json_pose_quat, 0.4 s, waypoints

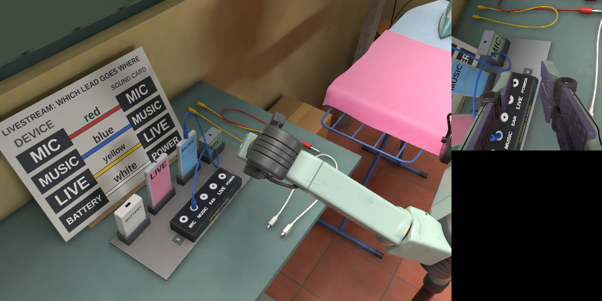R 508 451 175, 58 -37 -72, -77 -53 -35, 32. Base. Camera 61 892 810, 55 -45 -71, -63 -78 1
{"arm": {"position": [0.508, 0.451, 0.175], "rotation": [0.007, 0.793, -0.483, 0.372], "gripper": 0.032}, "base": [0.000, 0.000, 0.000]}

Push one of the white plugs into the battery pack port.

{"arm": {"position": [0.484, 0.416, 0.150], "rotation": [-0.026, 0.754, -0.634, 0.171]}}
